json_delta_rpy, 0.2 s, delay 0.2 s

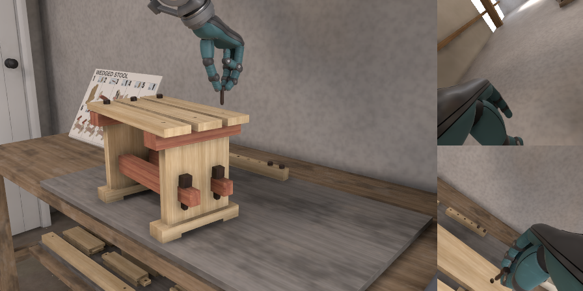R -23 -175 315, -4 -7 -100, 62 -79 3, 6, tips 15 35 125, 24 58 126, 7 55 125, -11 43 55. L 391 -264 987, 69 -72 0, 64 61 -47, 22, tips 16 -21 124, 15 -72 125, 7 -43 74, -10 -40 66. Base. Camera -875 -135 422, 96 -4 -27, -4 -100 0

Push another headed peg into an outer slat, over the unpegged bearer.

{"right": {"position": {"x": -0.3, "y": -0.9, "z": -5.9}, "grip": 0.00}}
